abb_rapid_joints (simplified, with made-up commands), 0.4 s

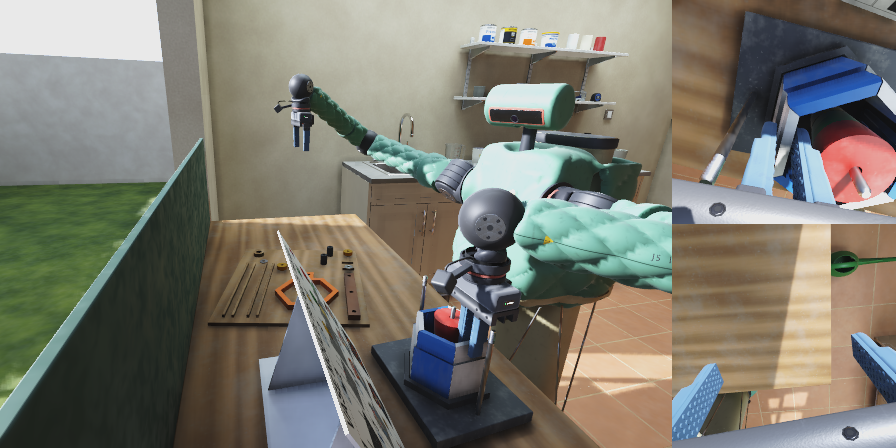R joints 132 80 -101 110 -72 116 -147, 568 -557 1175, 0 0 -100, 0 -100 0, 110. L joints 117 76 -106 123 101 -95 43, 597 421 983, 0 0 -100, -6 -100 0, 14. Torso joints 530. Camera 991 786 1344, -37 -87 -32, -92 38 3
T_ROB_R: MoveAbsJ [131.7,80.3,-100.7,110.0,-72.2,115.7,-146.9], v10, fine, tool0;
T_ROB_R: g_MoveTo 110.0;
T_ROB_L: MoveAbsJ [116.7,75.8,-105.9,123.1,100.6,-95.0,43.5], v10, fine, tool0;
T_ROB_L: g_MoveTo 14.1;
Set_torso [529.6];

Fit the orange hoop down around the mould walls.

T_ROB_L: MoveAbsJ [117.8,75.3,-104.3,122.4,102.4,-97.1,43.6], v80, fine, tool0;
